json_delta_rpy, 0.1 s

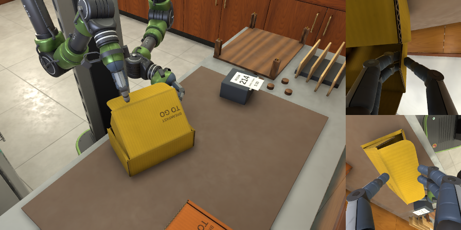R 448 -70 228, 9 12 -99, -98 21 -7, 56, tips 0 -37 146, 12 36 147, -12 36 146. L 482 87 129, 97 -13 -22, 17 97 18, 0, tips 0 8 144, 12 -8 146, -12 -6 145. Base. Camera 1080 -267 733, -63 36 -68, 50 87 0

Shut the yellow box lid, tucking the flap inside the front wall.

{"right": {"position": {"x": 3.7, "y": 3.7, "z": -7.3}, "rotation": {"roll": 2.2, "pitch": 1.5, "yaw": 2.2}, "grip": 0.45}}
